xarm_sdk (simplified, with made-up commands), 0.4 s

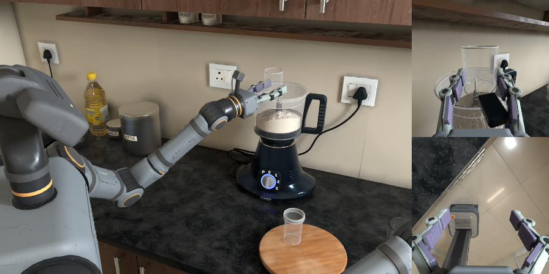R 641 -218 90, 0 0 -100, 0 -100 0, 106. L 707 439 368, 95 27 14, 28 -96 1, 55. Camera 149 -611 801, 27 85 -45, 95 -32 -3
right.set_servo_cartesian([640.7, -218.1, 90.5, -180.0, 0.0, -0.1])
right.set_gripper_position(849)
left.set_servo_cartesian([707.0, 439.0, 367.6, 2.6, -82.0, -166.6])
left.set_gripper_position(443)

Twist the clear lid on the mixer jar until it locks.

right.set_servo_cartesian([641.8, -216.6, 89.8, -180.0, 0.1, 0.0])
right.set_gripper_position(850)
left.set_servo_cartesian([709.6, 443.8, 363.9, -0.8, -81.8, -162.8])
left.set_gripper_position(366)
